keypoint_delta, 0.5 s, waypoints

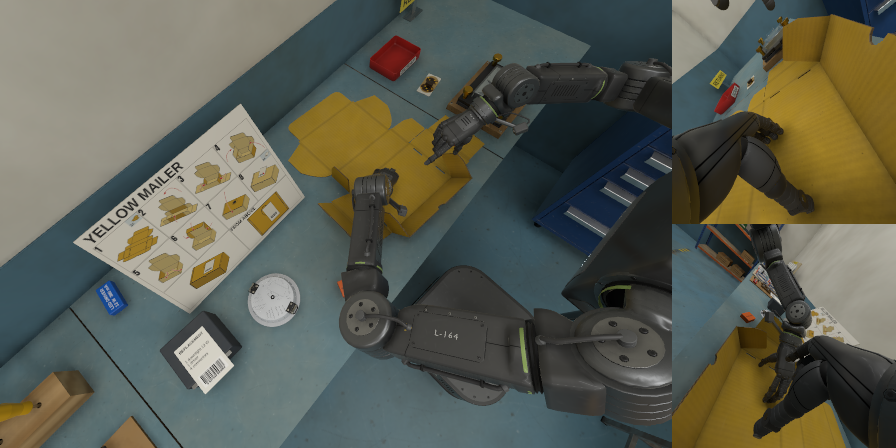R 239 653 441, -25 96 -10, -84 -26 -47, 58, tips 13 -10 103, 13 86 105, 5 37 63, -8 34 55, -18 32 50. L 119 787 413, 1 100 3, -46 3 -89, 81, tips 13 9 102, 17 -89 104, 3 -90 106, -10 -90 102, -23 -88 86. Base. Camera 800, -3 93 38, 100 3 0

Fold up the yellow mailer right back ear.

R500528609491494488532514523t500520491i500486493m500500500r500500500l500500500 L500514503498496492498503492t498497501m498501502r500500500l500500500 B500500500
